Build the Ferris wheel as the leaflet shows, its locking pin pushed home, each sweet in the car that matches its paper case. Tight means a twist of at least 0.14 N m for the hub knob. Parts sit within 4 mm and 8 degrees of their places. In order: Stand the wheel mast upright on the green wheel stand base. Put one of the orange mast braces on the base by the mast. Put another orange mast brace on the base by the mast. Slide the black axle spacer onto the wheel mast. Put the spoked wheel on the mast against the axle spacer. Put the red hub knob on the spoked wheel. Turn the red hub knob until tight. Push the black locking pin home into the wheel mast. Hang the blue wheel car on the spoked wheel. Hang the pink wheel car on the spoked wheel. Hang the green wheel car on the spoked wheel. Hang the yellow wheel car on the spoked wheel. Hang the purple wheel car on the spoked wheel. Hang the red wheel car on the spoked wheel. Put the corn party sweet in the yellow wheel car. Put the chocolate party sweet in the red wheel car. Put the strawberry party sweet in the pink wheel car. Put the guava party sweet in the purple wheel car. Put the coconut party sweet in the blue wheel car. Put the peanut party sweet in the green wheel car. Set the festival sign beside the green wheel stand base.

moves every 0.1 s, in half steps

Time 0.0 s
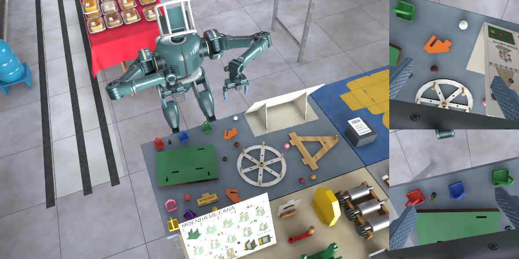C553 R441847563500600500594500533110e367804550 L526841562500600500594500533110e567797624

L500500500500500500460
L502498500500494502460
L504496500500486504460
L508490500500474508500
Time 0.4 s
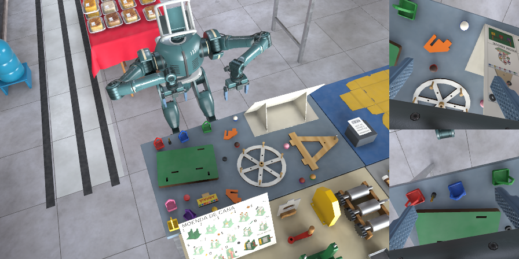C553 R441847563500600500594500533110e367803550 L526840562498600500592502539108e567797624

L512484500498462512500
L514480498498448518460
L518478498498438520461
L520476498498432522500
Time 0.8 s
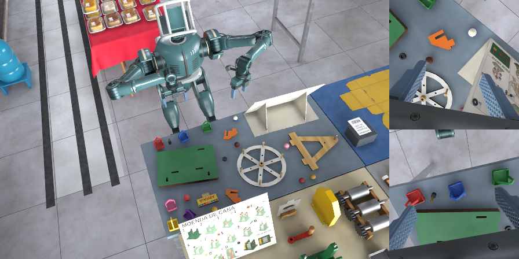C553 R441847563500600500594500533110e367803550 L530836562486599495569513571072e570798629

L522474496498430522500e515500538
L522474496499430524500e513498538
L522474496498430522500
L522474496498430522500
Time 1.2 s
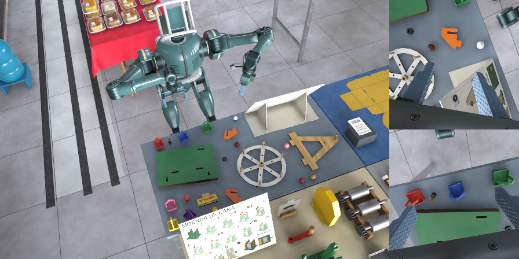C553 R441847563500600500594500533110e367804550 L534831561475596484523522595055e573799636

L522472494498430522500
L524472493499430524500
L526474493499430524500
L526474495498430522500e507500538
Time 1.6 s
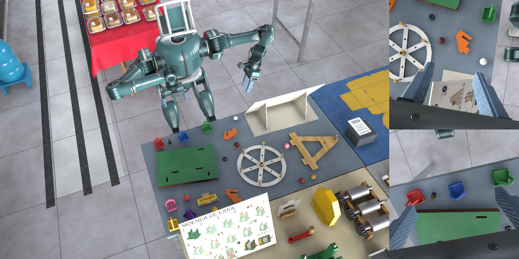C553 R441847563500600500594500533110e367804550 L539825560471591469471522593055e575801644

L526474495498430522500
L526472495498430522500
L528474495498430522500
L528474493498430522500
